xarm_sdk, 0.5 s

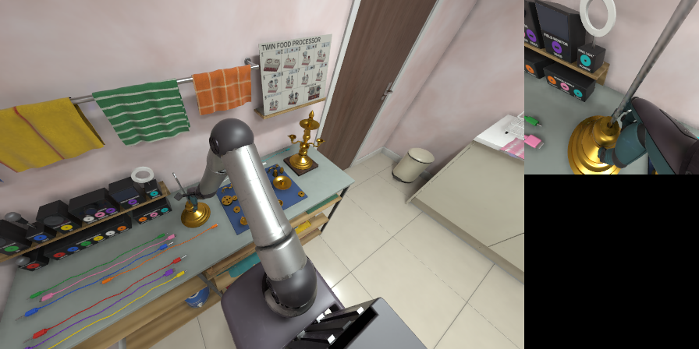R 595 164 915, -2 32 -95, 100 5 -1, 37, tips 15 12 125, 15 85 126, 6 45 63, -10 43 56, -22 42 51. Base. Camera 11 113 1655, 58 -35 -74, -52 -86 0
arm.set_servo_cartesian([594.7, 164.1, 915.4, -179.4, -18.9, 92.5])
arm.set_gripper_position(330)
arm.move_thumb(14.8, 12.4, 124.5)
arm.move_index(15.0, 84.7, 125.5)
arm.move_middle(6.3, 44.6, 63.2)
arm.move_ring(-9.9, 43.0, 55.9)
arm.move_little(-21.9, 41.9, 50.9)
base.move(0.0, 0.0, 0.0)

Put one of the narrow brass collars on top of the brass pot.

arm.set_servo_cartesian([594.7, 164.2, 915.5, -179.4, -18.9, 92.5])
arm.set_gripper_position(390)
arm.move_thumb(14.8, 6.6, 124.5)
arm.move_index(15.0, 87.4, 125.6)
arm.move_middle(6.3, 43.5, 73.4)
arm.move_ring(-9.8, 40.6, 64.6)
arm.move_little(-21.4, 39.6, 58.2)
base.move(-0.1, 0.0, 0.0)
